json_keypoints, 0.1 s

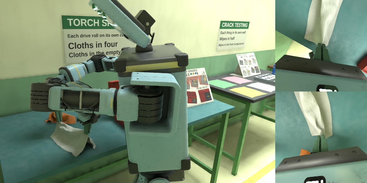R 463 -223 102, -13 13 -98, 68 73 1, 3. L 280 -98 104, 17 -11 -98, -56 -83 -1, 2. Base. Camera 36 883 665, 0 -95 -32, -100 -1 4
{"right": {"points": [478.8, -239.6, 220.0, 455.2, -231.7, 102.0, 470.6, -215.2, 102.2]}, "left": {"points": [259.5, -84.5, 221.4, 274.1, -107.0, 103.9, 286.7, -88.4, 104.1]}, "base": [0.0, 0.0, 0.000]}

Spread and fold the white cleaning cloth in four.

{"right": {"points": [486.9, -230.0, 254.6, 464.3, -224.0, 136.3, 479.6, -206.3, 136.6]}, "left": {"points": [266.6, -75.6, 255.9, 280.4, -98.1, 138.3, 293.8, -79.0, 138.5]}, "base": [0.1, 0.0, 0.000]}
